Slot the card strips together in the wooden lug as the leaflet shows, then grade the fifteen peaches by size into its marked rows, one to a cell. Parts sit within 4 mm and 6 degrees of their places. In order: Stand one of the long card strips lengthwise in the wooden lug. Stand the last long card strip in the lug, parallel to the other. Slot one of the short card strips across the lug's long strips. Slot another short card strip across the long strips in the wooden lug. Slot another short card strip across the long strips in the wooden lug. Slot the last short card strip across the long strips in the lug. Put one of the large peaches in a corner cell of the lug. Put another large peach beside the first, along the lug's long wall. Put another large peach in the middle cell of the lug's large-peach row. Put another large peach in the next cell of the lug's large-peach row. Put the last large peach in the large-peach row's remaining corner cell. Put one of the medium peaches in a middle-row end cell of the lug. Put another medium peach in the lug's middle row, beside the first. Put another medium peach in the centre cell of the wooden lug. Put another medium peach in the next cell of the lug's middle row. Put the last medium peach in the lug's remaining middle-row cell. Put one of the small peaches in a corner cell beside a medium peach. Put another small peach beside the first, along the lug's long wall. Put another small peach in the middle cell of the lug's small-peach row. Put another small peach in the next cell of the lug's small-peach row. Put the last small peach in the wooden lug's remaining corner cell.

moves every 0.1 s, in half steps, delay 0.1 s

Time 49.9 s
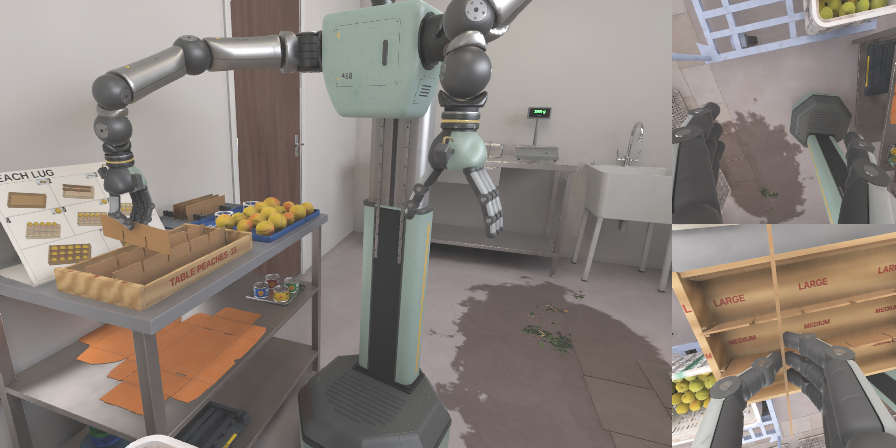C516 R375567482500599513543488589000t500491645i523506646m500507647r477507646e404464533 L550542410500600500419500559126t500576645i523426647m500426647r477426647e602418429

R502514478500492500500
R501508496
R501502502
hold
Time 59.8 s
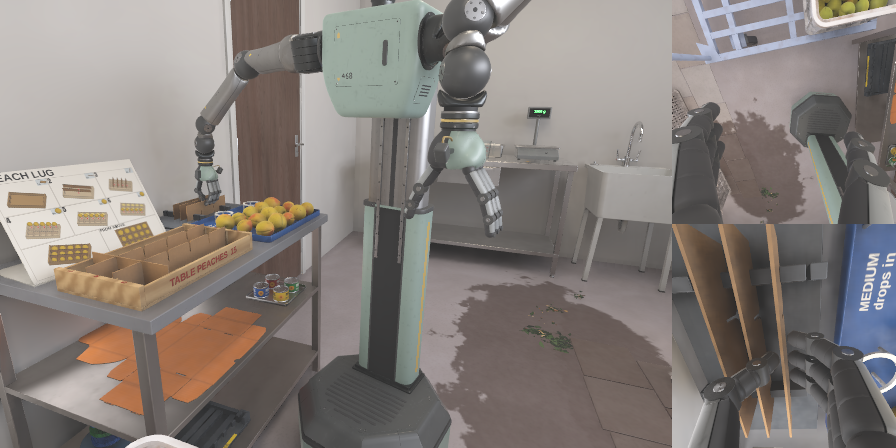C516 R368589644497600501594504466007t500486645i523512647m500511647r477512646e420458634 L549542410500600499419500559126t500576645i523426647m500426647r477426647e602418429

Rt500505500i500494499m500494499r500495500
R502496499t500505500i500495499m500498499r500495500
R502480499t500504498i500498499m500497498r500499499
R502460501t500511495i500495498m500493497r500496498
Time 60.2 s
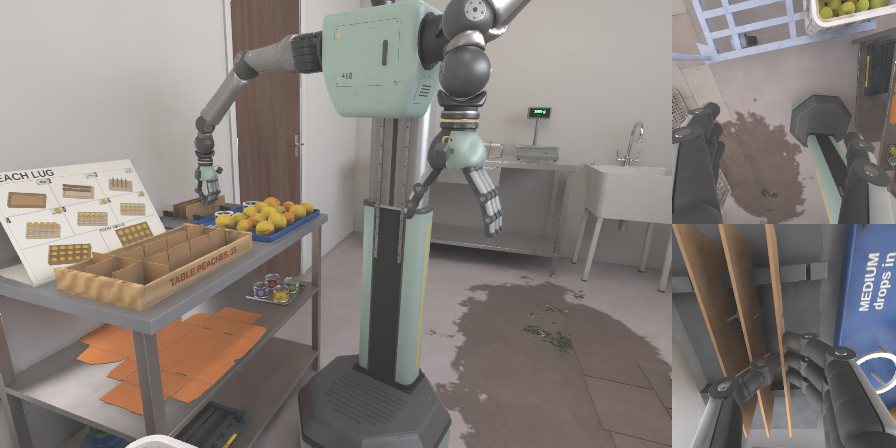C516 R368588644497600501594504466000t500490646i523507647m500507647r477508647e421457635 L549542410500600499419500559126t500576645i523426647m500426647r477426647e602418429

R504432499t500517491i500492496m500490496r500492496
R504412493500498500500t500518490i500490495m500489495r500491495
R505416474502492501500r500490496e535466526
R507434450502484499500i500490496m500489495e525474517
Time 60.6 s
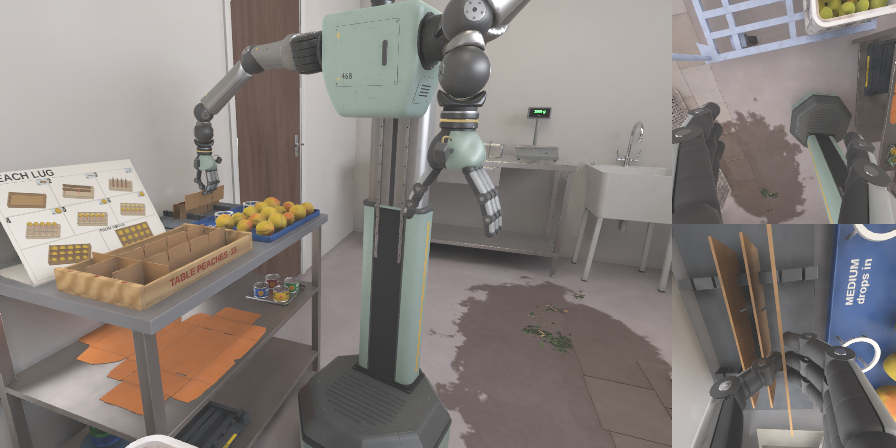C516 R368575644496600501594504466000t500491644i523507646m500507647r477507646e427451640 L549542410500600499419501559126t500576645i523426647m500426647r477426647e602418429

R508464422501476496500e502488501
R510488401501472496500
R510500391503468497500
R512500391503468497500
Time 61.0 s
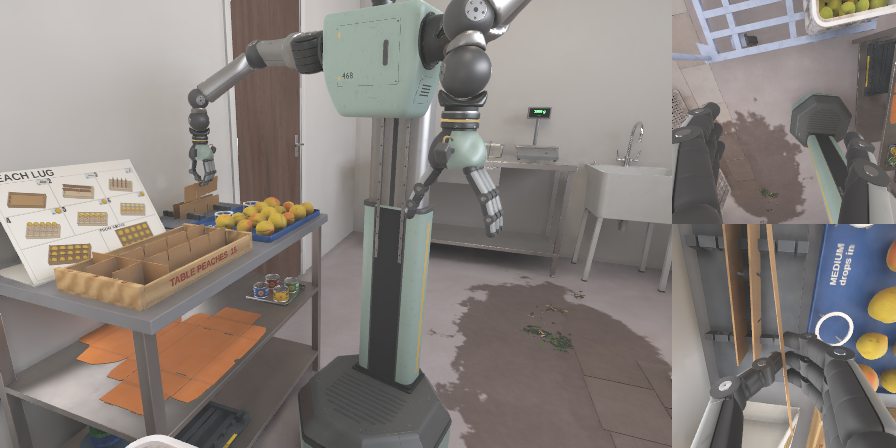C516 R370566628497600502598503482000t500492644i523506646m500507646r477507646e429447642 L549542410500600499419500559126t500576645i523426647m500426647r477426647e602418428

R514500392501468496500
R514500390501468496500
R514498392503468497500
R512498393503468497500
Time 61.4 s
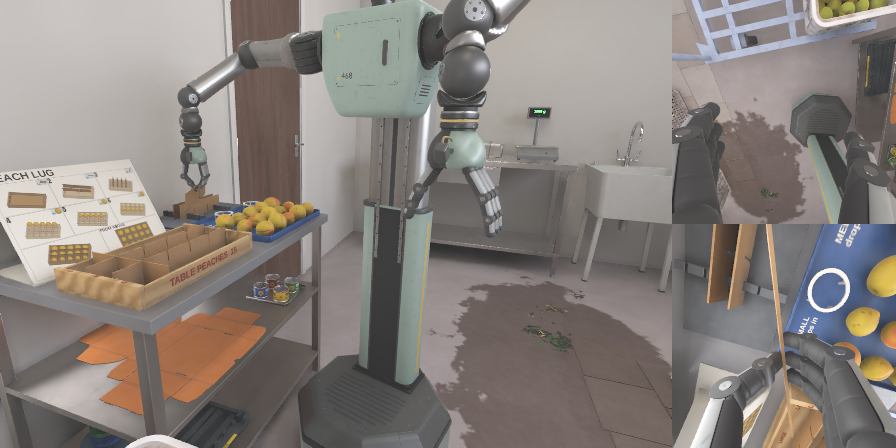C516 R372567601499600504599500510000t500492644i523506646m500507646r477507646e419450633 L549542410500600499419500559126t500576645i523426647m500426647r477426647e602418428

R512500391503468497500
R512500391503468497500
R512500391503468497500
R513500394501470496500
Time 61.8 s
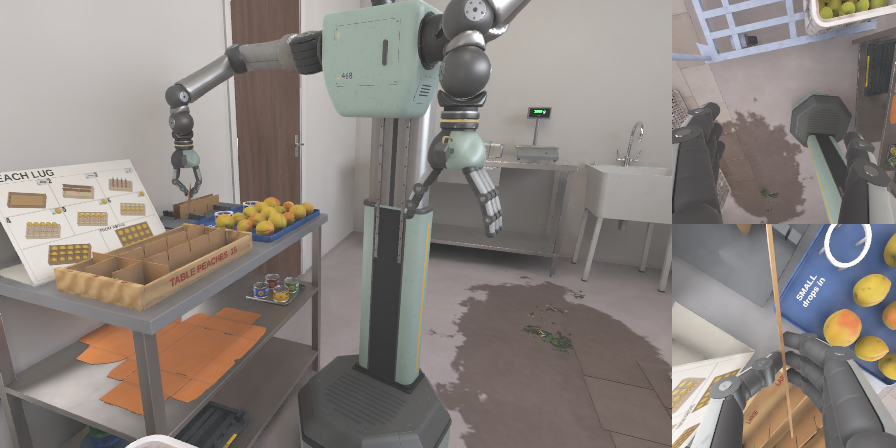C516 R375567576500600506594498535000t500492644i523506646m500507646r477507646e409456622 L549542410500600499419500559126t500576645i523426647m500426647r477426647e602418429

R512498391501468496500
R512498391503468497500
R512500393502468499500e461528411
R513500390502468499500e465524404
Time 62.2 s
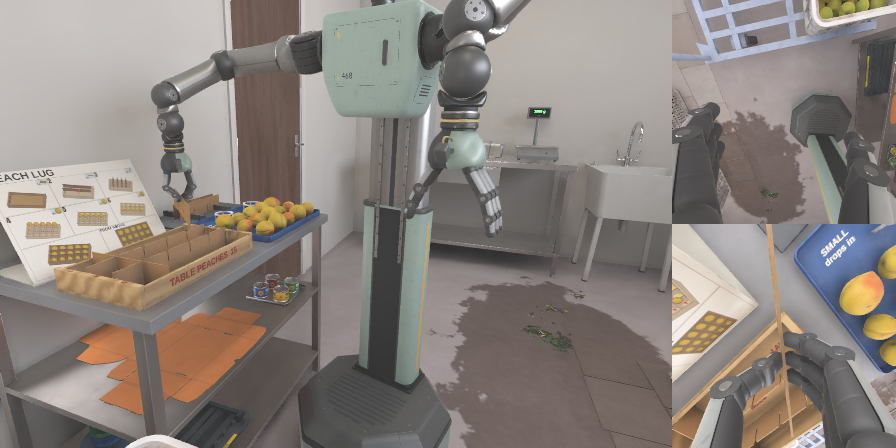C516 R377567553501600508583494556000t500492644i523506646m500507646r477507646e401463605 L549542410500600499419500559126t500576645i523426647m500426647r477426647e602418429

R512498391502468499500e469520397
R513498394503468497500
R514500392501468496500
R514500392501468498500e487494385
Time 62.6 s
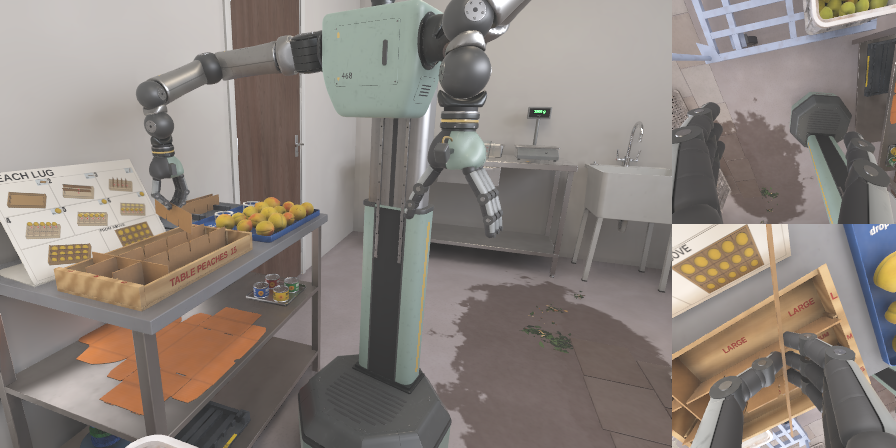C516 R379567528501599511566491575000t500492644i523506646m500507646r477507646e396467583 L549542410500600499419500559126t500576645i523426647m500426647r477426647e602418429

R514500392502468499500e494480374
R511496395502470499500e503472372
R510498406502472499500e512478385
R506498421501476498500e516492407
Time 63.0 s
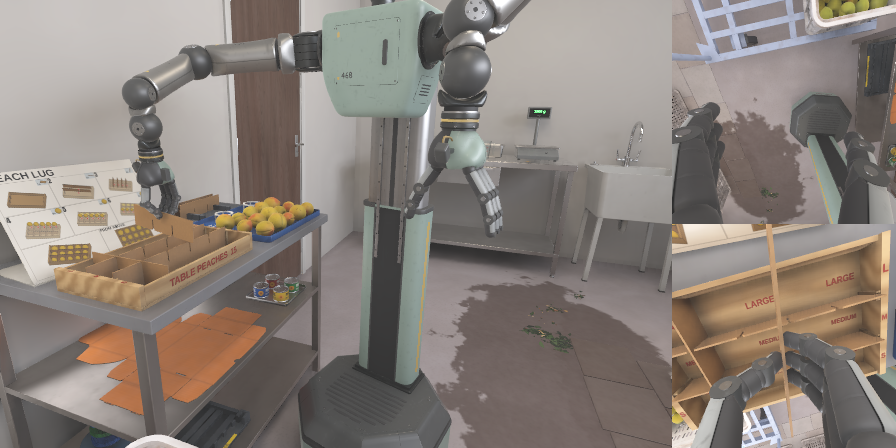C516 R382567505500599513546489588000t500492644i523506646m500507646r477507646e396462557 L549542410500600499419500559126t500576645i523426647m500426647r477426647e602418429

R507506448501484498500
R504514478500492500500
R502512494
Rm500489496r500490495
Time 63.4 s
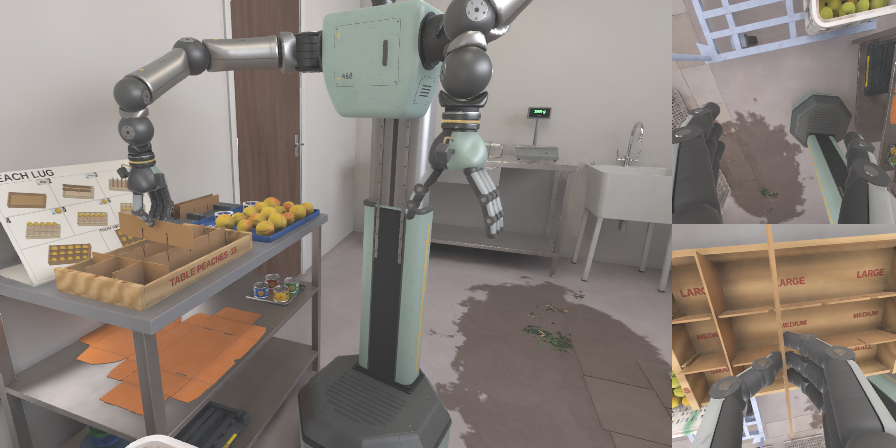C516 R383569494500599514537487592000t500492644i523506646m500507646r477507646e398463548 L550542410500600500419500559126t500576645i523426647m500426647r477426647e602418429

hold
hold
hold
hold
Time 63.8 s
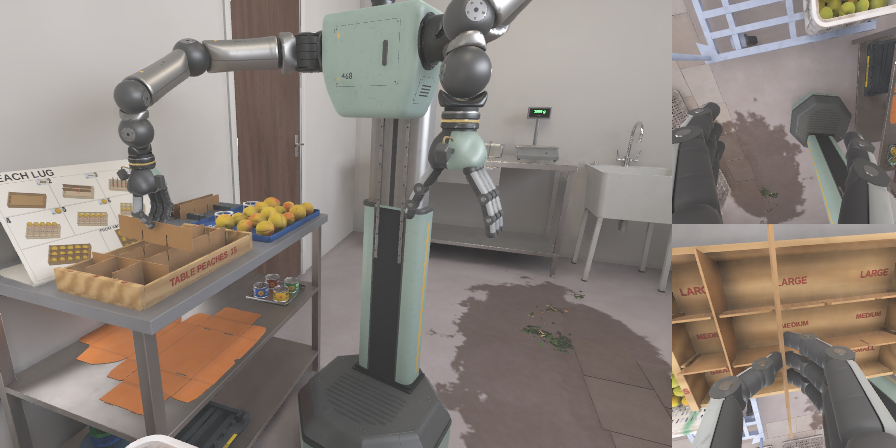C516 R382569494500599513537488592000t500492644i523507646m500506647r477507646e398463548 L550542410500600500419500559126t500576645i523426647m500426647r477426647e602418429

hold
R500498500
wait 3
R499504502499498502500
R499512502498496501500
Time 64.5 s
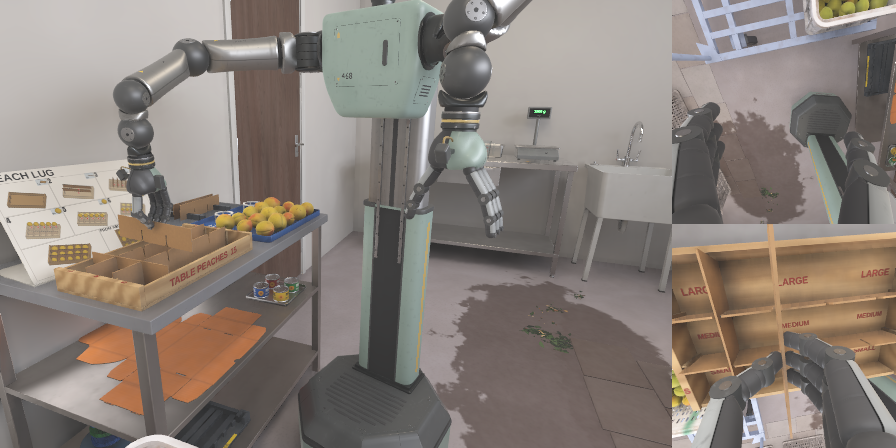C516 R382570494499599513537488592000t500492644i523507646m500506647r477507646e398463548 L550542410500600500419500559126t500576645i523426647m500426647r477426647e602418429

R499524502498498501500
R499532504
R501530504
R501522502
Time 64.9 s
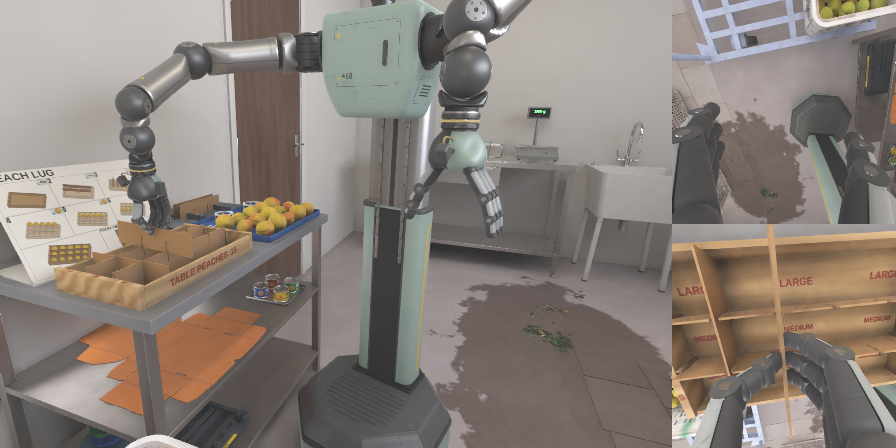C516 R382575494498599512535489593000t500492644i523507646m500506647r477507646e398466547 L550542410500600499419500559126t500576645i523426647m500426647r477426647e602418429

R504512501
R504504499
R502502501499500498500
R499506504497500495500
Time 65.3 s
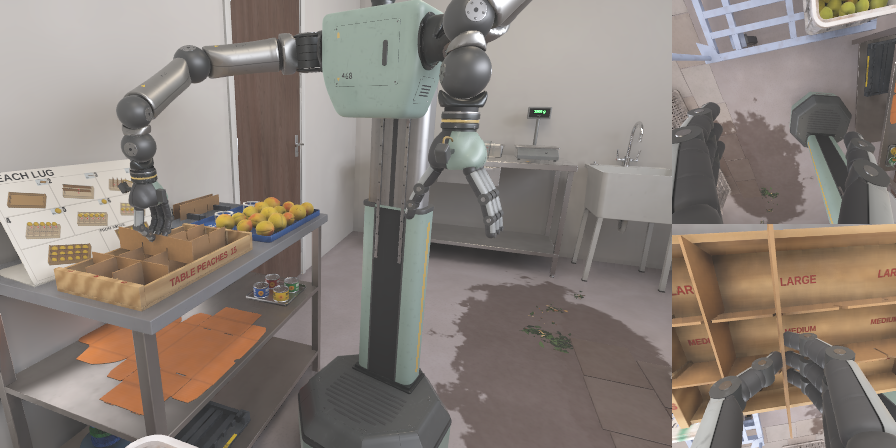C516 R382578494499599512535489593000t500492644i523507646m500506647r477507646e399468546 L550542410500600499419500559126t500576645i523426647m500426647r477426647e602418429

R497508505497500495500
R497508505497500495500
R497518503
R499528502
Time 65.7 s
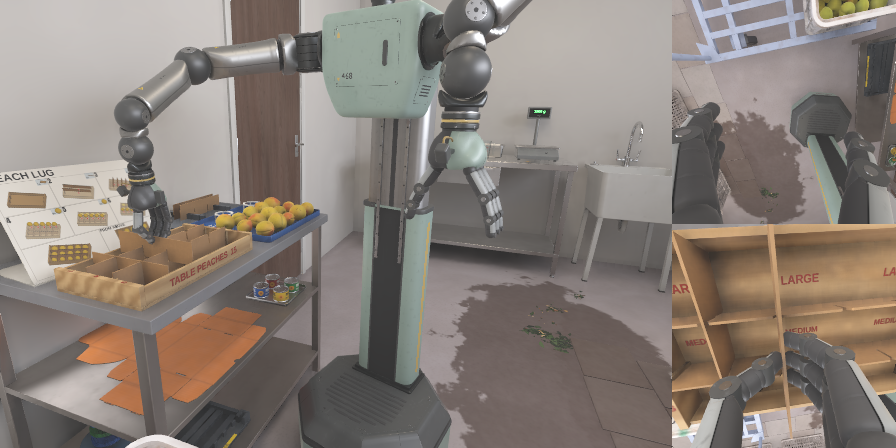C516 R381580494502599510535490593000t500492644i523507647m500506647r477507646e399470547 L550542410500600499419500559126t500576645i523426647m500426647r477426647e602418429

R501530502
R501526502
R501520502
R501510502
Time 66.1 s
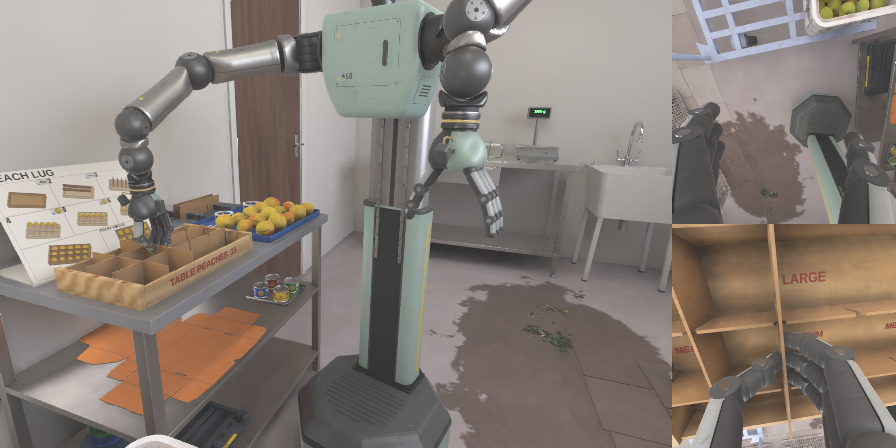C516 R381587494503599510535489593000t500491644i523507647m500506647r477507646e401474545 L550542410500600500419500559126t500576645i523426647m500426647r477426647e602418429

R501504504
R501500502500500500500
hold
hold
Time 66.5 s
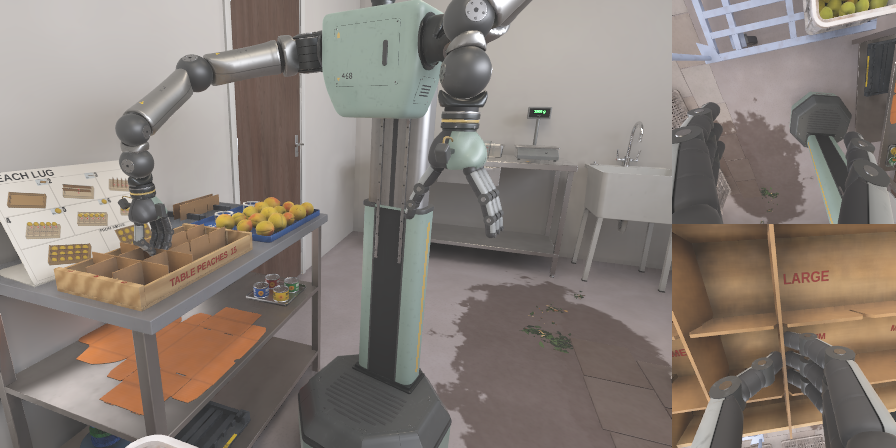C516 R381588494503599510535489593000t500491644i523507647m500506647r477507646e401474544 L550542410500600499419500559126t500576645i523426647m500426647r477426647e602418429

Rt500513494i500492497m500492497r500493497
Rt500504498i500497499m500497499r500498499
Rt500499500i500501500m500501500r500501500
hold
Ri500501500m500501500r500501500
Rt500499500i500501500m500501500r500501500
Rt500497500i500503500m500503500r500503500
Rt500494500i500506500m500507500r500505500
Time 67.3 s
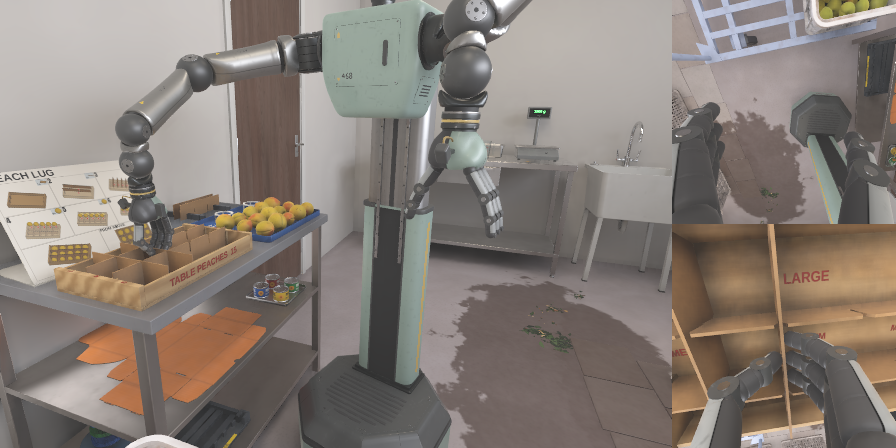C516 R381588494503599510535489593003t500489645i523509647m500509647r477509646e401474544 L550542410500600500419500559126t500576645i523426647m500426647r477426647e602418429

Rt500494500
Rt500497500m500504499
hold
Rr500501500
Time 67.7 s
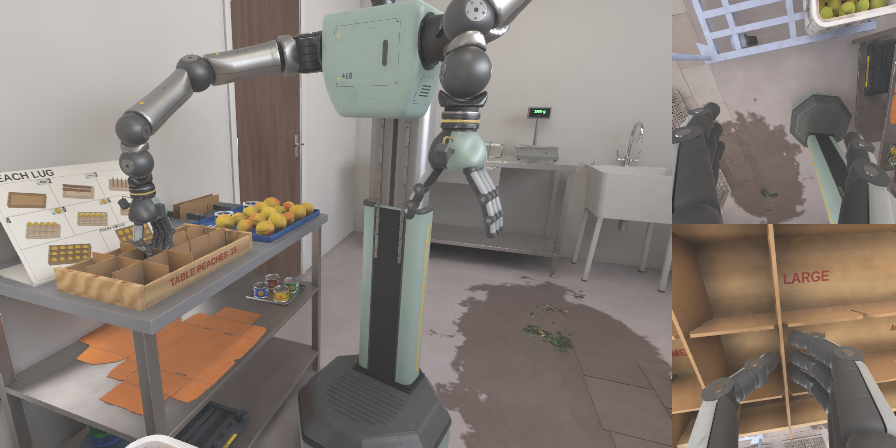C516 R381588494503599510535489593013t500484645i523514647m500514647r477513646e401474544 L550542410500600499419500559126t500576645i523426647m500426647r477426647e602418429

R501496502
R501482502
R501462504
R501444511500502500500
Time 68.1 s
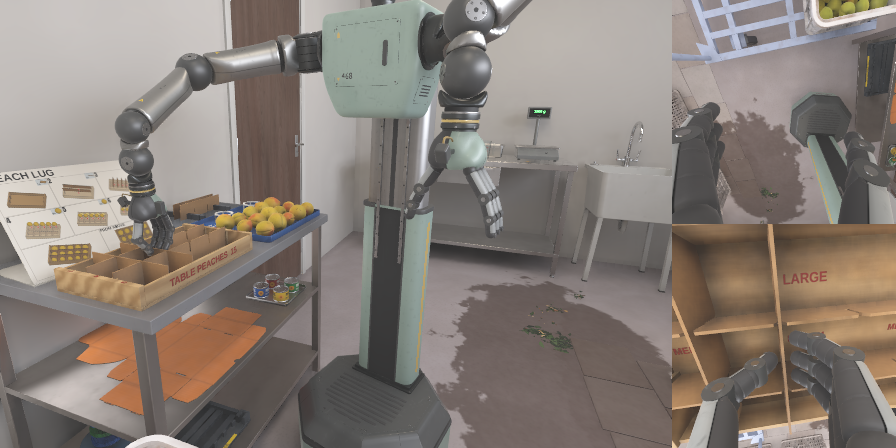C516 R381584494502599511535489593013t500484645i523514647m500515646r477514646e400472546 L549542410500600500419500559126t500576645i523426647m500426647r477426647e602418429

R498438522500506500500t500501500i500498499m500499500r500499500
R495456550500514500500t500502499m500499500
R492480577499522502500t500506498i500496498m500498499r500497499
R490496594498528501500t500501500i500499500m500498500r500499500
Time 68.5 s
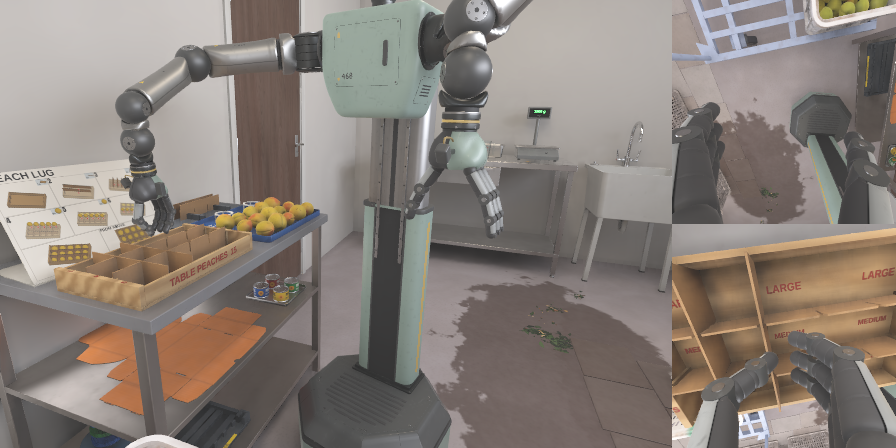C516 R380575504502599510544490589010t500486644i523513646m500514646r477513646e396466559 L550542410500600500419500559126t500576645i523426647m500426647r477426647e602418429

R487500606498530501500t500503500i500499500m500499500r500499500
R487500612499532502500t500506498i500497499m500497499r500497499
R487500610499532502500t500499500i500501500m500501500r500501500
R488500609499532504500t500498501i500501501m500500501r500501501
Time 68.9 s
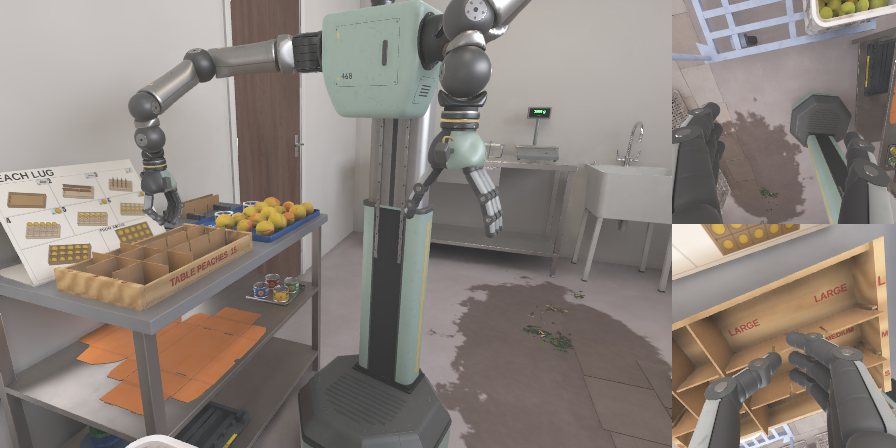C516 R377576528503600508564492576004t500490643i523511645m500512646r477511646e395465582 L549542410500600499419500559126t500576645i523426647m500426647r477426647e602418429

R488500609499532504500
R488500609498530501500
R488500609498532501500
R488498609499532504500
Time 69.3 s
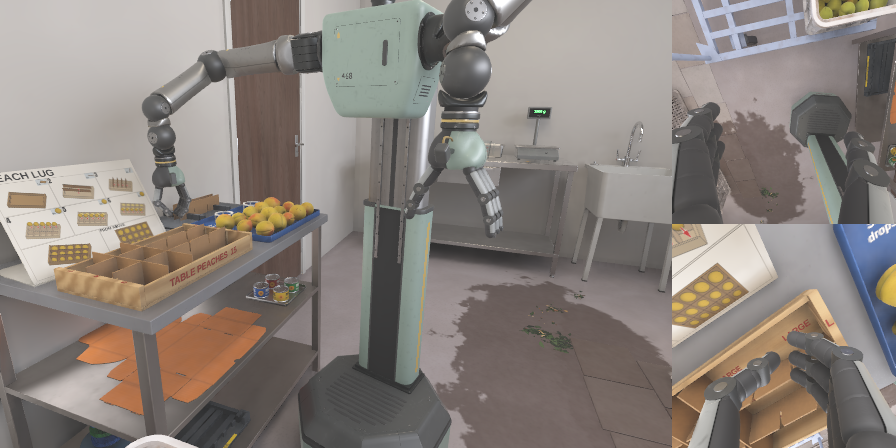C516 R374576549503600506579494561008t500487645i523513647m500513647r477513647e398463598 L549542410500600500419500559126t500576645i523426647m500426647r477426647e602418429

R488498609499530504500
R488500609499530502500t500499500
R488500609499532504500
R488500607499532504500
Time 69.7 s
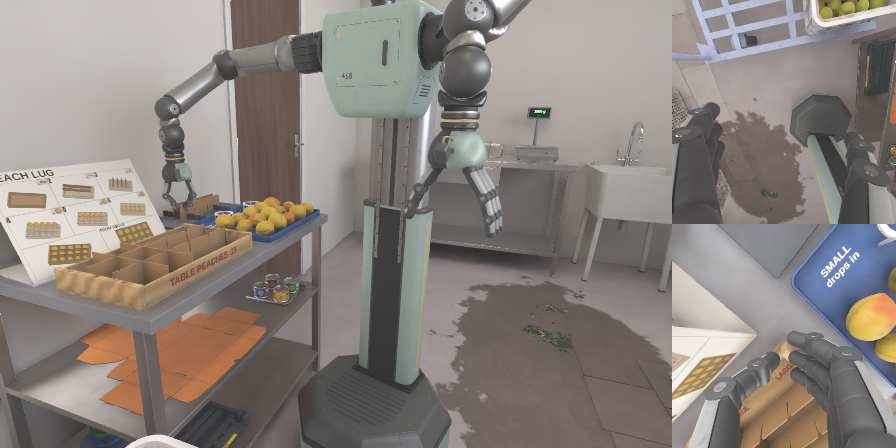C516 R370576576501600505593497537009t500486645i523513647m500513647r477513647e408459619 L549542410500600499419500559126t500576645i523426647m500426647r477426647e602418429

R488498607497532503500
R488498609497532503500e535490547
R488498609499530504500e535494540
R488500609499530504500e528496536
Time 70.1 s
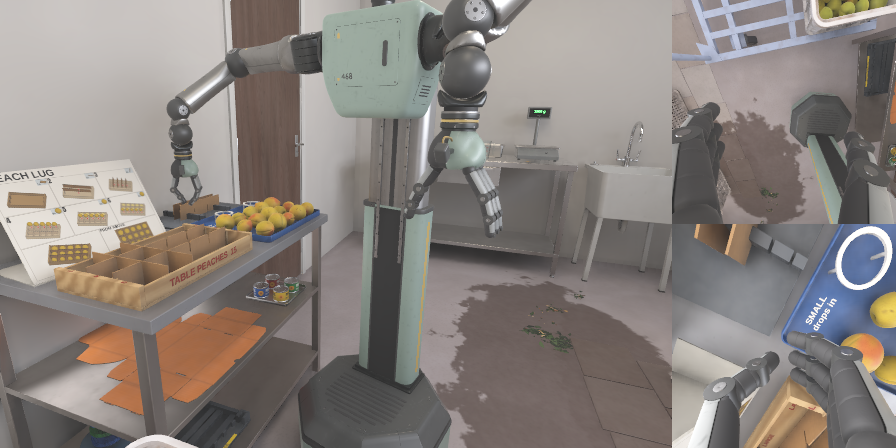C516 R367577600500600503599500514009t500486645i523513647m500513647r477513647e416457630 L549542410500600499419500559126t500576645i523426647m500426647r477426647e602418429

R488500607499532504500e528494528
R490500609499532502500e521496522
R490498609499532504500e522496518
R490498609499532504500e517498513
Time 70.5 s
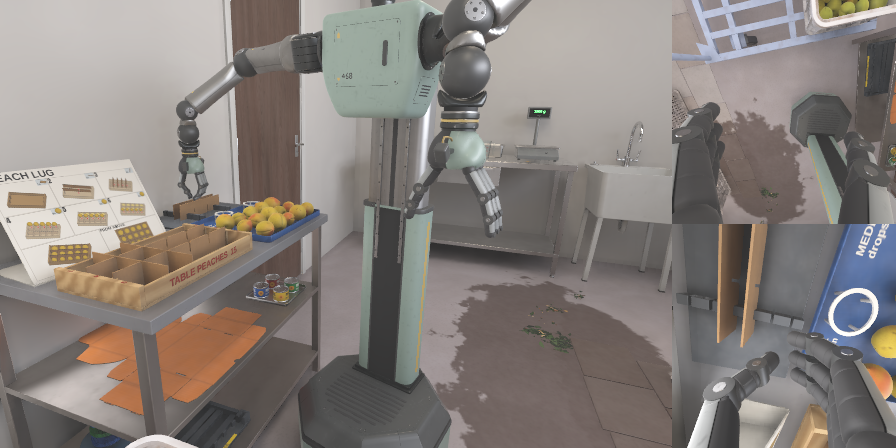C516 R364577623499600502599502489009t500486645i523513647m500513647r477513647e421456635 L549542410500600499419500559126t500576645i523426647m500426647r477426647e602418429

R488498607499530504500e508502508
R490498594499526504500
R492500577499522504500
R497510551499514502500
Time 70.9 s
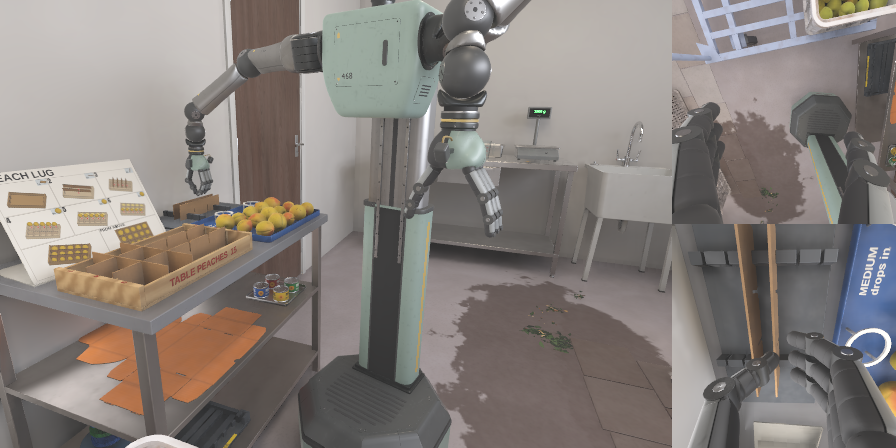C516 R361578644497600501595503469009t500486645i523513647m500513647r477513647e422456636 L549542410500600499419500559126t500576645i523426647m500426647r477426647e602418429

R500518525499508502500
R500512508
hold
hold
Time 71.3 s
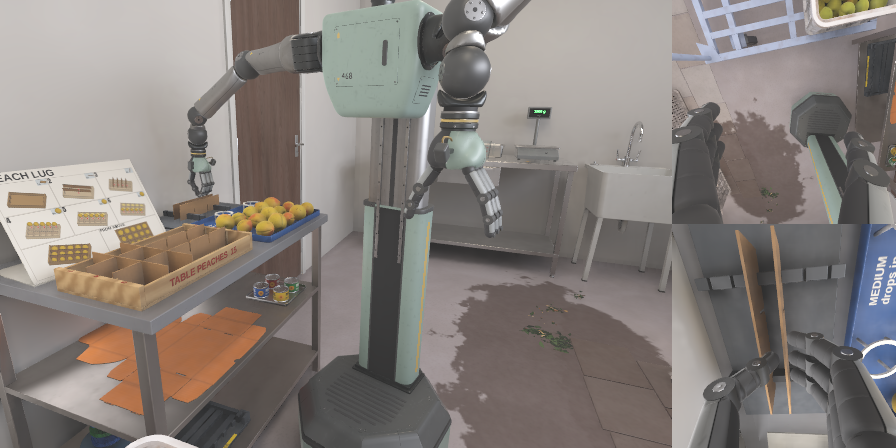C516 R361581647496600501594504466009t500486645i523513647m500513647r477513647e421458635 L549542410500600499419500559126t500576645i523426647m500426647r477426647e602418429

hold
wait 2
R502498499
R504498499
R504498499
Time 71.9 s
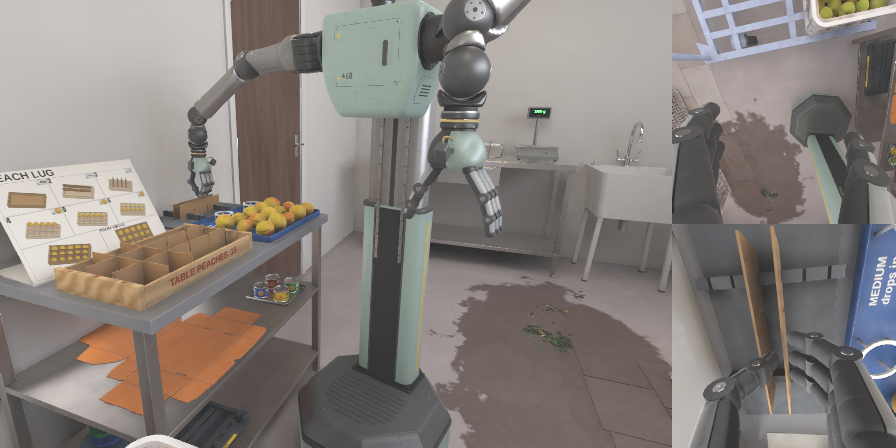C516 R361581647496600501594504466009t500486645i523513647m500513647r477513647e421458635 L549542410500600499419500559126t500576645i523426647m500426647r477426647e602418429

hold
hold
R500508500
R498518499501500498500
R498524499
